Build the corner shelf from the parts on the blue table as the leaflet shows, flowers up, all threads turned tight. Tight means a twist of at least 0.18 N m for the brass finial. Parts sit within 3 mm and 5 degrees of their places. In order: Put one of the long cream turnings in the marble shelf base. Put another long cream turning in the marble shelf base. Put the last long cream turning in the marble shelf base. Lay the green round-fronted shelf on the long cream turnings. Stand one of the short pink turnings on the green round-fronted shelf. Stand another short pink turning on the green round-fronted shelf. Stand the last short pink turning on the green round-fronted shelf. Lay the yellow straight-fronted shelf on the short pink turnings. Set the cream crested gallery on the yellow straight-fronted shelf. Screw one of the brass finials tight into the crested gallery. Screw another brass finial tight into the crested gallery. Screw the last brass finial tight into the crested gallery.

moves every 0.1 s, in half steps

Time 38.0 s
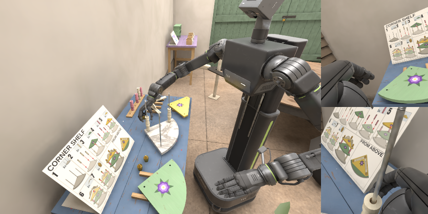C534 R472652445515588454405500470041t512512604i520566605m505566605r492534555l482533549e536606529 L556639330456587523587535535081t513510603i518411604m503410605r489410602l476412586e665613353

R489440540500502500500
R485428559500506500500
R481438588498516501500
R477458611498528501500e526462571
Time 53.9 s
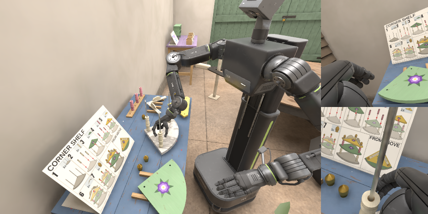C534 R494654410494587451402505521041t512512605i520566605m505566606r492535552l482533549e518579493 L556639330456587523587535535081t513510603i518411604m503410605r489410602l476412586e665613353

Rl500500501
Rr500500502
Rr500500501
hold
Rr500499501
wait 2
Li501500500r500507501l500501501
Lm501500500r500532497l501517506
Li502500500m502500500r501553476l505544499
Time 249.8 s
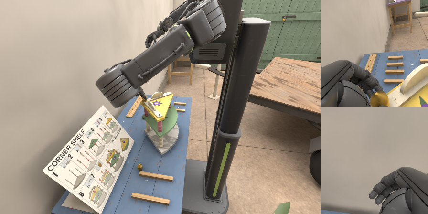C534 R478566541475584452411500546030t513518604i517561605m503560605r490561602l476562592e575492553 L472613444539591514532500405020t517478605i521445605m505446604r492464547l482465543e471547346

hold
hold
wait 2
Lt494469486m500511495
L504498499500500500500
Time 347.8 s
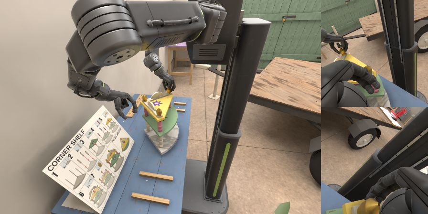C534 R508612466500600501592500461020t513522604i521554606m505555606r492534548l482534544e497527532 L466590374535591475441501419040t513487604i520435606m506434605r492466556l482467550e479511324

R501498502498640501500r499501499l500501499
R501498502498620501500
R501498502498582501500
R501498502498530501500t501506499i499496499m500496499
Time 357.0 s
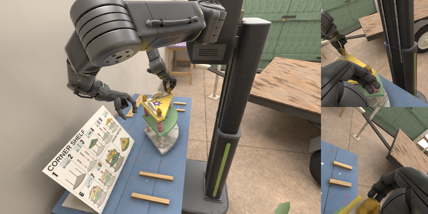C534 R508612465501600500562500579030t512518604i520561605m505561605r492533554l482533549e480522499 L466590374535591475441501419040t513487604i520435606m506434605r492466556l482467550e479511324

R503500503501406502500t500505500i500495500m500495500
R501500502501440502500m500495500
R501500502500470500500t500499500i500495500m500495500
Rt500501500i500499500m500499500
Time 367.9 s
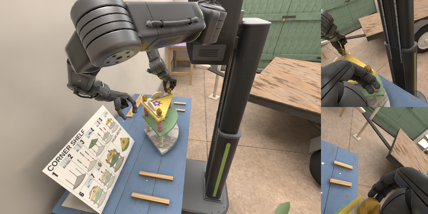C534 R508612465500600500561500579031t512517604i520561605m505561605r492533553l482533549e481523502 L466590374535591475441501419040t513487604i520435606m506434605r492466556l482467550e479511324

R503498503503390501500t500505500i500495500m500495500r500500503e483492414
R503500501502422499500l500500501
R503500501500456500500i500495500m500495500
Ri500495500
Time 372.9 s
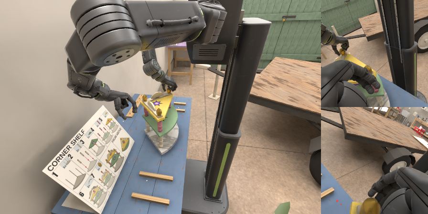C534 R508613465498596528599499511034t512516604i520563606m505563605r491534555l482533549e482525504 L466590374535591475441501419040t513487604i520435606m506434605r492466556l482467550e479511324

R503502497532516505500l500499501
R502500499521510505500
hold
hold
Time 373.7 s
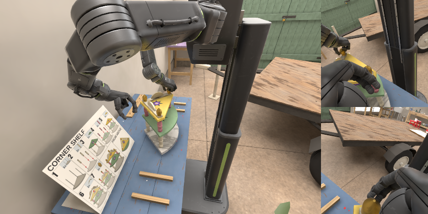C534 R508613465498591542600500504026t513519604i520557606m505559605r491534555l482532550e480525497 L466590374535591475441501419040t513487604i520435606m506434605r492466556l482467550e479511324

Rt500503500i500498499m500495500
Rt500503501m500499500
Rt500505499i500496499m500497499
Rt501516496i499490498m500492497r500500498l501501498
Rt502521492i498487496m499489495
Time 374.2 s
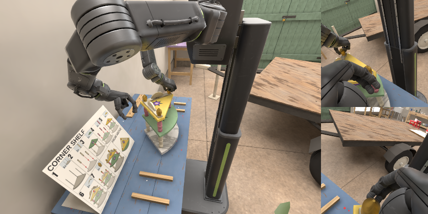C534 R508613465498591542600500504022t513521605i520556605m505557606r491534555l482532550e480525497 L466590374535591475441501419040t513487604i520435606m506434605r492466556l482467550e479511324

Rt502520493r500500497
Rt502520493i498487496m499488495l500500498
Rt503522493i498486496m500487496r500500498
Rt503525491i498485495m500486495r500500498l500500498
Rt503521493i498487496m500489496r500500498l501500498
Rt503525491i498486495m500487495r500500498
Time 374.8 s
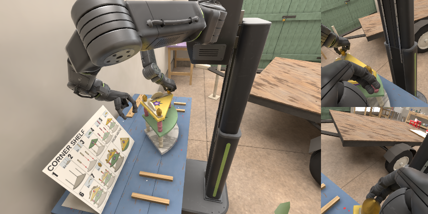C534 R508613465498591542600500504020t512523604i520554605m505556605r492534551l482533546e480525497 L466590374535591475441501419040t513487604i520435606m506434605r492466556l482467550e479511324

R501500502500510500500t504528489i498484495m500485494r500500498l500501498
R501500502500526500500t504529488i497483494m500485493r500501498l500500498
R499498503500540500500t503525490i497485495m500487494r500501498l500500498
R499498503500548500500t504522492i497487495m499488495r500501498l500501499
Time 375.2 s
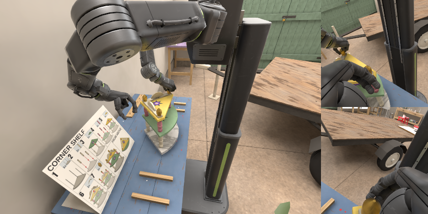C534 R508613465505590542599500489019t510523604i520554606m506556605r492535548l482534544e481526501 L466590374535591475441501419040t513487604i520435606m506434605r492466556l482467550e479511324

R498500501500550500500t506525491i498485495m499486495
R500500500500552500500t508527489i497484494m499484493r500501499e524518559
R499500498500552500500t508528488i497484494m499482492l500501499
R499500498500552500500
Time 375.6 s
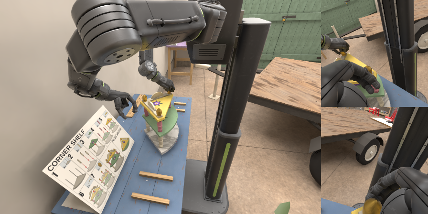C534 R508613466517590539592500460018t509524603i521553606m505557606r492536547l482535543e485528511 L466590374535591475441500419040t513487604i520435606m506434605r492466556l482467550e479511324

R497500499500552500500t509528489
R499500498500552500500t510528489
R499500498498552501500
R497500499498552501500e539514558
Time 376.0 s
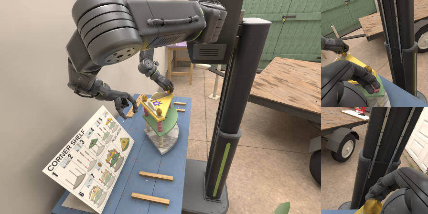C534 R508613466528590532576500435018t508524603i521552605m505557606r492536547l482536542e489529520 L467590374535591475441500419040t513487604i520435606m506434605r492466556l482467550e479511324

R497500499500552500500t512528488e543518559
R497500499501552502500
R497500499501552502500
R496500500500552500500
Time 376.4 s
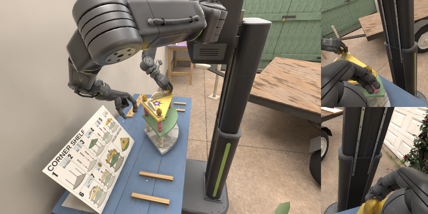C534 R508613466535591523554500416018t508525603i521552605m505558606r492536547l482536542e496531529 L467590374535591475441500419040t513487604i520435606m505434605r492466556l482467550e479511325

R495498498500542500500t514528488i496485494m499480491
hold
R497500497500514500500
Rt516528488i496483493
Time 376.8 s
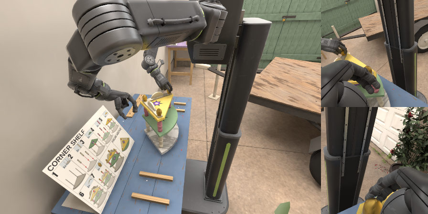C534 R508613466539590518542500409018t508525603i521553606m504557606r492536547l482536542e500531534 L467590374535591475441500419040t513487604i520435606m506434605r492466556l482467550e479511325

hold
hold
R502500499500500500500
Rt517528487i495482492m501481491
hold
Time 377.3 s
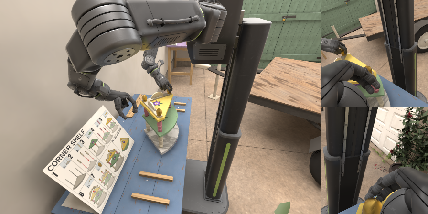C534 R508613466539590518542500409018t509524603i522552606m505557606r492536547l482536542e501531534 L466590374535591475441500419040t513487604i520435606m505434605r492466556l482467550e479511325

hold
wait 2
R503498501t511521493i496486495m499486494
Rt504506499i498496499m500496499
Rt500499500i500501500m500501500
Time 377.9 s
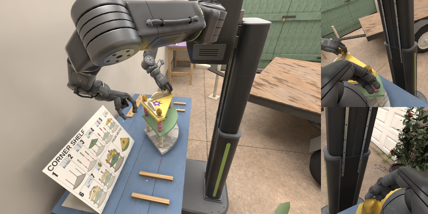C534 R508613466539590518542500409020t509523604i522553606m506558606r492536547l482536542e501531534 L466590374535591475441501419040t513487604i520435606m506434605r492466556l482467550e479511324

Rt500499500i500501500m500501500
Rt501498500i500502500m500502500
Rt501498500i500502500m500502500
Rt502494500i500508499m500505499r500500501l500500501
Rt502494500i498509499m500505499r500500503l500499503
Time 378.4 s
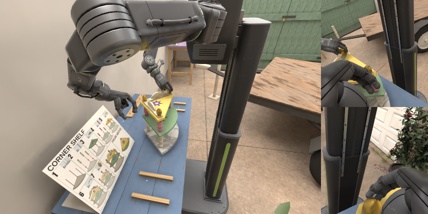C534 R508613466539590518542500409029t510519604i522559606m506562606r492536548l481535543e501531534 L466590374535591475441501419040t513487604i520435606m506434605r492466556l482467550e479511324

Rt502496500i498506499m500502499r500499503l501498505
Ri498502500r500498505l501497504
Rt501500501i499499500r500500503l501499504
Rt501500501m499499500r500500503l500499503
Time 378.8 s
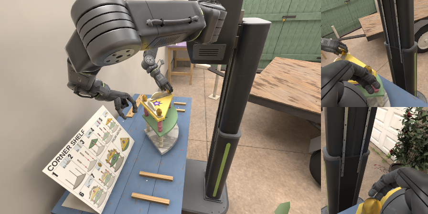C534 R508613466539590518542500409035t512516604i520563605m506564605r492535552l482533548e501531534 L466590374535591475441501419040t513487604i520435606m506434605r492466556l482467550e479511324

Rr500500502
hold
Rr500500501
Rr500500501
Rt500499500
R500488500t500497500i500503500m500503500
R497472499501502502500t500499500i500501500m501500500r500499501
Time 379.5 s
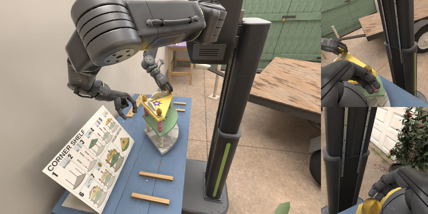C534 R508612466539590518542500409036t512515605i520564605m505564605r492534555l482532550e501531534 L466590374535591475441501419040t513487604i520435606m506434605r492466556l482467550e479511324

R498446501496502501500t500495500i500505500m500505500
R503422509491502503500t500490500i500510500m500510500
R518418525481504505500t501489500i500511500m500511500e558460560
R533432543469506509500e592470577
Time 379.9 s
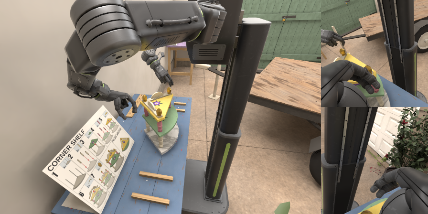C534 R508600467537592511540495408056t512505605i520574605m505574605r492533556l482532550e505525540 L466590374535591476441501419040t513487604i520435606m506434605r492466556l482467550e479511324

R547448557461508510500e625484586
R554458565457508511500e645492581
R557462567455508510500t500499500
R557464567455506510500
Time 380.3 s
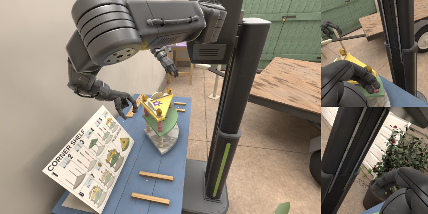C534 R517593477530594486537475410060t513503605i520576605m505575605r492533556l482532550e528523554 L467590374535591475441501419040t513487604i520435606m506434605r492466556l482467550e479511324

R554466565455508512500
R553466563455508512500
R549470557459506511500
R541476549467504508500
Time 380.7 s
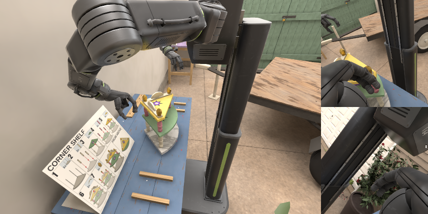C534 R524587486523590464535458417060t513503605i520576605m505575605r492533556l482532550e554521558 L467590374535591475441501419040t513487604i520435606m506434605r492466556l482467550e479511325

R529484532478504504500
R517490517488502502500
hold
hold
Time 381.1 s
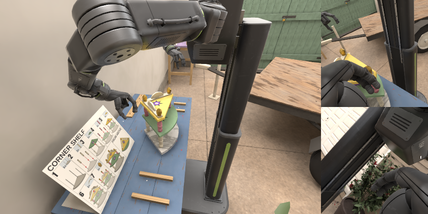C534 R527585490520587454535450421060t513503605i520576605m505575605r492533556l482532550e562520558 L466590374535591475441500419040t513487604i520435606m506434605r492466556l482467550e479511325

R502500499
hold
hold
hold
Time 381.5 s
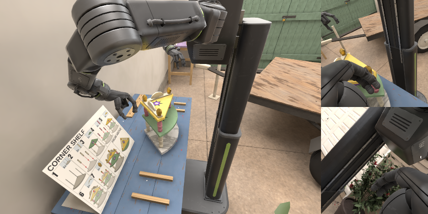C534 R527585490520587454535450421060t513503605i520576605m505575605r492533556l482532550e562520558 L466590374535591475441500419040t513487604i520435606m506434605r492466556l482467550e479511325

hold
hold
hold
hold
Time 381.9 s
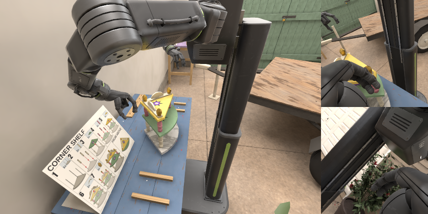C534 R527585490520587455535450421060t513503605i520576605m505575605r492533556l482532550e562520558 L466590374535591475441500419040t513487604i520435606m506434605r492466556l482467550e479511325

done
